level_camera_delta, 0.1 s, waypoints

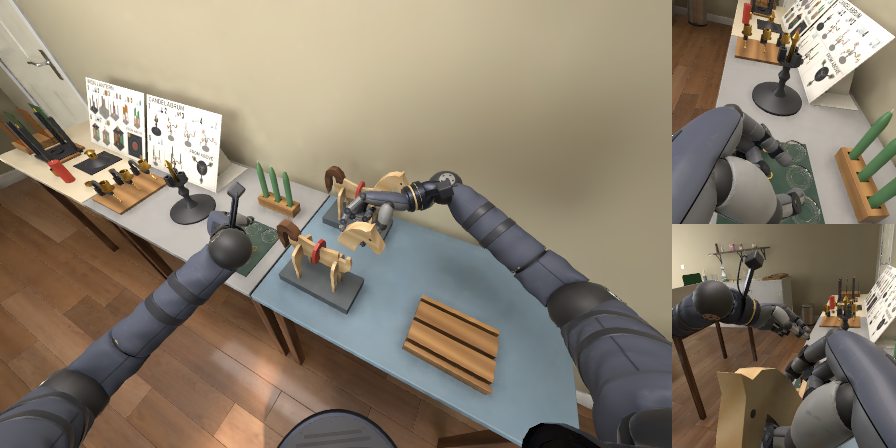R 39 431 365, -57 62 -54, -81 -36 45, 25, tips 15 18 124, 15 71 125, 6 45 62, -10 43 56, -22 42 51. L -241 478 458, 23 63 75, 96 -1 -28, 13, tips 15 -27 124, 15 -66 125, 6 -44 74, -10 -41 66, -21 -39 59. Base. Camera 690, 0 74 67, 100 0 0

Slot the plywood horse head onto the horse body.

R488502494490496504485t501518497i502483496m500500500r500500500l501499501 L501500500500500500501t500500500i500501500m500500500r500500500l500500500 B500500500
